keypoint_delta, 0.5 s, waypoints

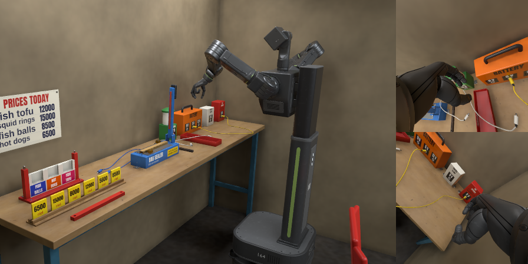R 466 417 2528, 0 100 0, -94 0 34, 17, tips 14 19 90, 14 60 91, 5 37 62, -8 34 55, -18 33 50. L 17 364 2184, 1 100 2, 100 -1 -9, 26, tips 13 -20 104, 20 -58 106, 5 -59 105, -8 -34 56, -18 -33 50. Base. Camera 627, 1 26 97, 100 -4 0

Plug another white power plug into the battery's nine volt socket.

R500500500504500499496500502t500499500i501500500m500500500r500500500l500500499 L589698492492500534495500477t500499500m500501500r500500501l500500500 B500500500
